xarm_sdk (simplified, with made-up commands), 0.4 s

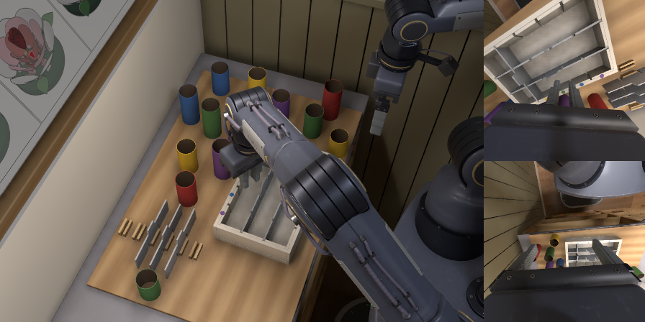R 260 -212 261, 0 0 -100, 1 100 0, 110. L 481 -75 95, 0 0 -100, 56 83 0, 17. Base. Camera 235 605 1183, 21 -54 -82, -94 -34 -1
right.set_servo_cartesian([260.0, -212.5, 261.1, 179.8, 0.3, 179.5])
right.set_gripper_position(850)
left.set_servo_cartesian([480.6, -75.2, 95.4, -179.9, 0.2, 145.9])
left.set_gripper_position(133)
base.move(0.0, 0.0, 0.0)

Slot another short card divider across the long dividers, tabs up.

right.set_servo_cartesian([260.1, -212.4, 261.1, 179.8, 0.3, 179.5])
left.set_servo_cartesian([509.1, -29.0, 92.6, -180.3, 0.3, 129.2])
base.move(0.1, 0.0, 0.0)
